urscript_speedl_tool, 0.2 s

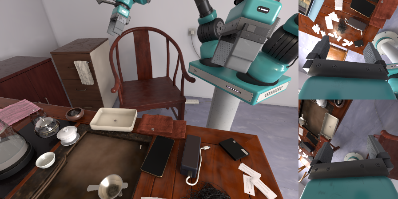R -171 125 767, -40 83 -39, -48 17 86, 92. L 157 117 303, -32 92 -21, 14 27 95, 92. Camera 1204, -3 56 83, 100 5 0

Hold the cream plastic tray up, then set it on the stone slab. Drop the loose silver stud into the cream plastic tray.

speedl(in_tool([0.006, -0.022, 0.057, 0.03, 0.05, -0.21]), a=5) # right
rq_move(113) # right
speedl(in_tool([0.024, 0.042, 0.044, 0.06, -0.06, -0.20]), a=5) # left
rq_move(113) # left
